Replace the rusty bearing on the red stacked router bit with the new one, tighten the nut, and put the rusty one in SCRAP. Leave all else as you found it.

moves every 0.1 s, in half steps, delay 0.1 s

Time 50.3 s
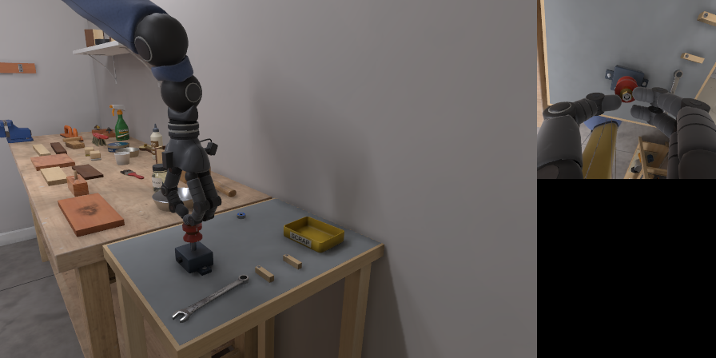C517 R456572416500600500571500429014t500481659i515518660m485517660e363430437

R495496504500596500500
R495496504500594500500e511484485
R498496504500596500500
R498496504499596498500e512486487
R500496506499596498500
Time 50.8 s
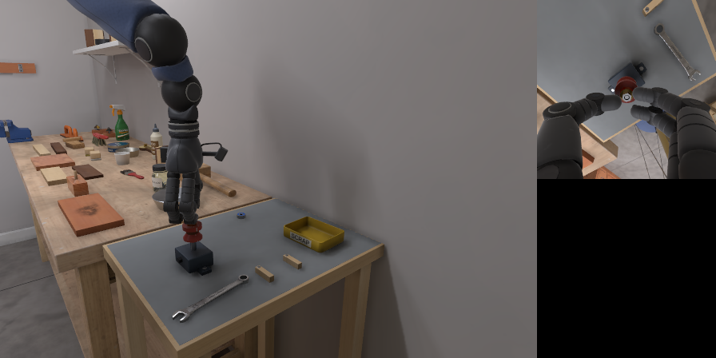C517 R456572417500600500488500401014t500481659i515518660m485517660e364426433

R501496504499594498500e515486487
R501498504500596500500
R503498503502596499500
R503496500500596497500e517486483
R503496500499596498500
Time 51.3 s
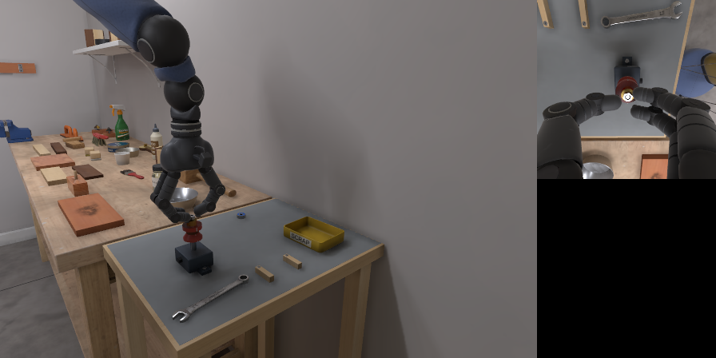C517 R457572419500600500414500448014t500481659i515518660m485517660e367421428

R503496500500594500500
R504496499500594500500e526486481
R503496497500596500500
R502496496500596500500e526484478
R502496496499596498500
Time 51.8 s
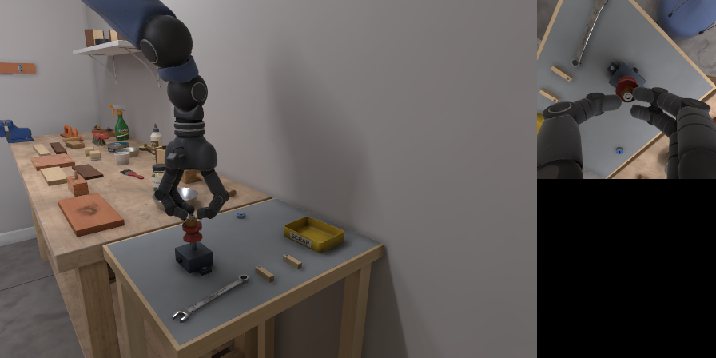C517 R459572419500600500407500536014t500481659i515518660m485517660e371416423

R500498494499596498500e526486478
R500498494500598500500
R500496494500600500500
R499496493500600500500e525486477
R496496493499598498500t500504500i500495500m500496500
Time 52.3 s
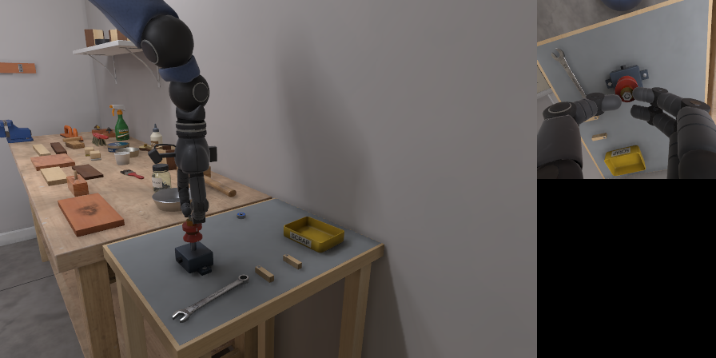C517 R460572418499600500473500596014t500481659i515518660m485517660e376411416

R496496493499586498500t500505500m500495500e522488476
R496498495500572500500t500505500i500495500m500495500
R497496497500542500500t500504500i500494500m500495500
R497496497500514500500t500498500i500499499m500495500
Ri500500499m500495500
